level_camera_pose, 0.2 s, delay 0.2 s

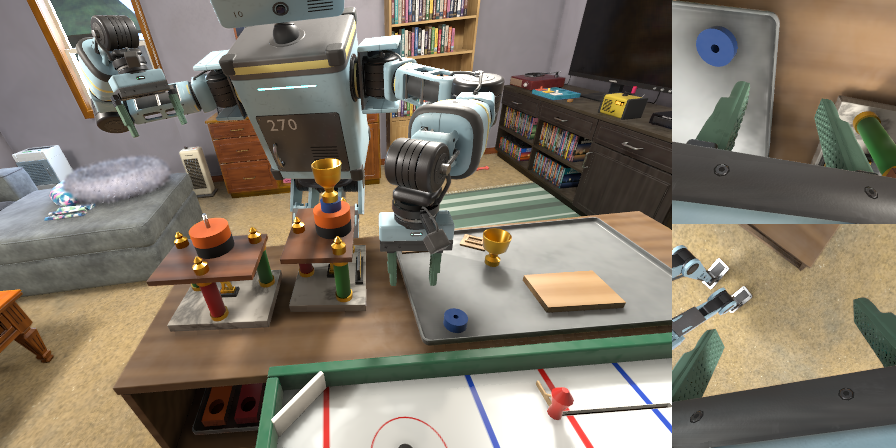R -455 161 804, 19 97 -17, -66 0 -75, 110. L 98 382 430, 0 100 0, -99 0 10, 56. Base. Camera 1301, -5 52 85, 100 10 0
R386540451519597483434500425110 L524596358500600500401500510056 B500500500

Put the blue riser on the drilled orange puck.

L541610355500600500400500500056
